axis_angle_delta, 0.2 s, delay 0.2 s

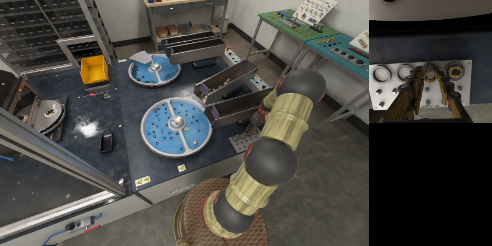R 405 -465 33, 0 0 -100, 0 -100 0, 29. Base. Camera 45 161 903, 55 -19 -81, -33 -94 0

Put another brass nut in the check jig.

position: 0.0 0.0 -1.5; rotation: 0.41 0.37 0.84 0.6; gripper: 3.9
base: 0.0 0.0 0.0
